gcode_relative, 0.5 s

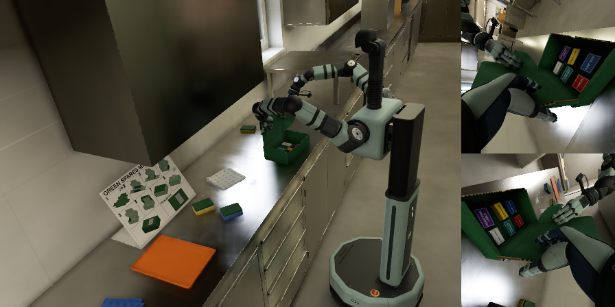R 593 -61 1087, 33 3 -94, -11 99 -1, 61, tips 12 5 107, 17 75 107, 4 82 106, -10 81 102. L 583 158 1084, 32 2 -95, 0 100 2, 60, tips 12 -6 107, 18 -76 107, 4 -80 105, -9 -81 102. Base. Camera -569 1589 1975, 62 -61 -48, -75 -65 -14

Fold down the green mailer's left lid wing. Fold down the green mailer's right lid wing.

T1 G91 G1 X-8.6 Y9.2 Z4.7 A4.8 B0.8 C-14.8 S51.5
T1 M100 (thumb) 0.4 2.1 -0.3
T1 M100 (index) -0.1 -3.0 0.2
T1 M100 (middle) 0.0 -1.9 0.0
T1 M100 (ring) 0.1 -1.1 -0.1
T2 G91 G1 X-7.5 Y-9.7 Z4.7 A-5.1 B0.6 C14.8 S51.0
T2 M100 (thumb) 0.0 -2.9 -1.5
T2 M100 (index) -0.1 2.9 -0.9
T2 M100 (middle) 0.1 2.3 0.2
T2 M100 (ring) -0.6 2.5 0.1
